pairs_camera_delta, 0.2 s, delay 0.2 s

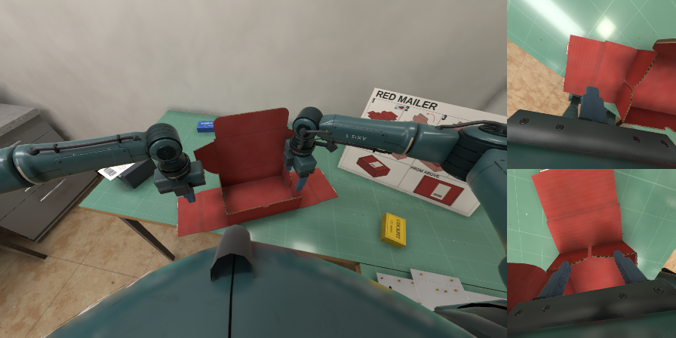R 132 26 603, 0 66 75, 27 72 -64, 76. L -180 83 531, 1 65 76, 96 -20 17, 0. Base. Head -5 49. Camera 551, 0 -66 -75

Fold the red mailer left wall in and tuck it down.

R: position x=+1 y=+13 z=+7 rotation rx=-0.2 ry=+0.2 rz=+0.3 grip=+1 | L: position x=-75 y=+34 z=+24 rotation rx=-0.1 ry=-0.2 rz=+0.1 | base forward=+0 left=+0 turn_left=+0.0 | head pan=+0.1 tilt=+0.0
